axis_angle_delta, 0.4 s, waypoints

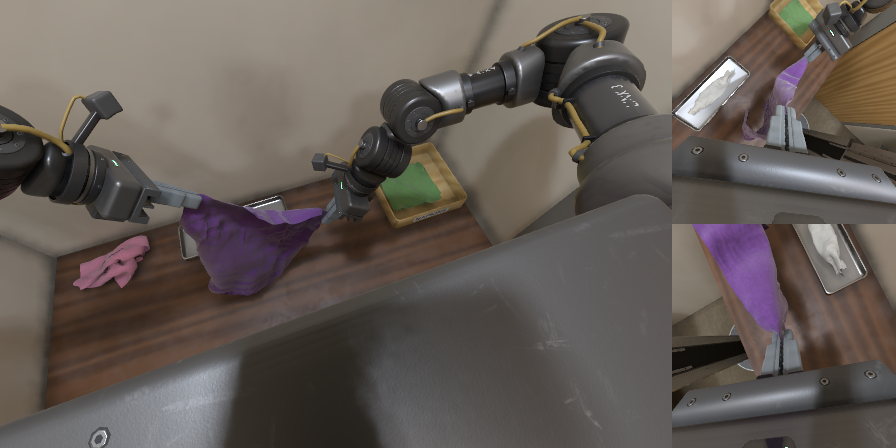R 411 -110 248, 4 49 -87, 97 -22 -8, 2. L 409 106 442, 9 -57 -82, -88 -44 20, 2. Base. Camera 110 -21 821, 43 -16 -89, -34 -94 0

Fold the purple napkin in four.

right position: -1.4 -1.7 2.6; rotation: -0.77 0.44 0.45 11.3; gripper: 0.3
left position: -1.4 1.3 -1.7; rotation: -0.41 0.19 -0.89 7.1; gripper: 0.3
base: 0.0 0.0 0.0
